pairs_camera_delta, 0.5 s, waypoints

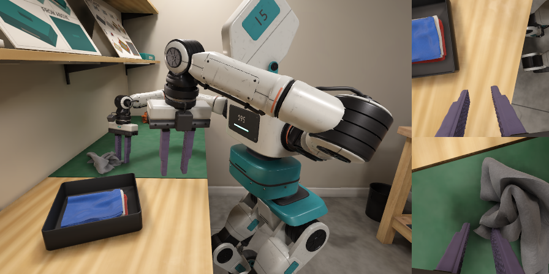R -380 102 1035, -8 98 17, -92 -14 37, 36. L -77 75 547, -14 88 45, 93 -4 37, 38. Base. Camera 443, 2 -95 -31

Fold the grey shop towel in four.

R: position x=-1 y=+2 z=+2 grip=-3
